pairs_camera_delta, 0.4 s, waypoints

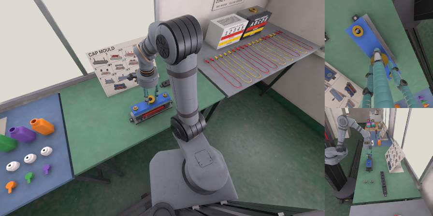R -70 -56 760, -1 55 84, 61 66 -43, 50. Base. Head -8 57. Camera 743, 0 -55 -84

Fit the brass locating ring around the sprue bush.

position x=+0 y=+5 z=+7 rotation rx=+0.1 ry=+0.0 rz=+0.0 grip=-7
